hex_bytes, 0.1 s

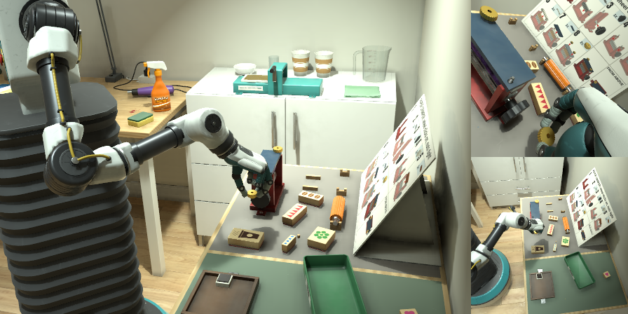R 14 627 1154, 0 100 1, 99 0 14, 18, tips 15 31 124, 23 64 124, 5 65 125, -10 43 56, -22 42 51. Base. Camera 728, -2 42 91, 100 4 0

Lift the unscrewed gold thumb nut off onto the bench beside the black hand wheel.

80680189B8097F78E5F70800800800800800800800800800800800800800800800800800800
